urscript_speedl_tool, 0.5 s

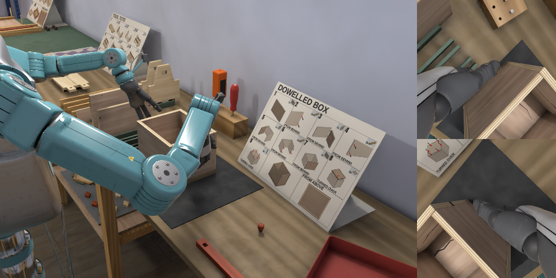R -51 584 1059, -48 37 80, 36 91 -21, 24, tips 69 87 87, 31 122 114, 6 130 121. L -182 584 1239, 61 37 -70, 8 -91 -40, 23, tips 69 -88 87, 31 -122 115, 6 -130 121. Base. Camera 739, 1 48 88, 100 -1 0

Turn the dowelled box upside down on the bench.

speedl(in_tool([0.050, 0.002, 0.013, 0.00, -0.27, 0.65]), a=5) # right
rq_move(193) # right
set_thumb([0.000, 0.000, 0.000]) # right
set_index([0.000, 0.000, 0.000]) # right
set_middle([0.000, 0.000, 0.000]) # right
speedl(in_tool([0.052, -0.003, 0.015, 0.00, -0.27, -0.67]), a=5) # left
rq_move(195) # left
set_thumb([0.000, 0.000, 0.000]) # left
set_index([0.000, 0.000, 0.000]) # left
set_middle([0.000, 0.000, 0.000]) # left
set_base([0.000, 0.000, 0.000])
